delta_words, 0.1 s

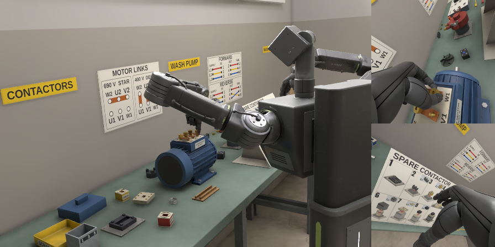R 441 297 1612, 0 100 0, -50 0 87, 81, tips 13 -10 103, 18 89 104, 3 90 105, -11 90 102, -24 88 86. L 27 400 1519, -1 100 -2, 17 -1 -98, 3, tips 14 -30 104, 13 -53 105, 6 -38 53, -9 -36 47, -19 -35 43. Base. Camera 599, -2 23 97, 100 7 0

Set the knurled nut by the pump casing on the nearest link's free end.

R right 0 L left 3 up 1 near 1 cw 33 close 3t499490496i502512495m500500500r500500500l500500500 B500500500
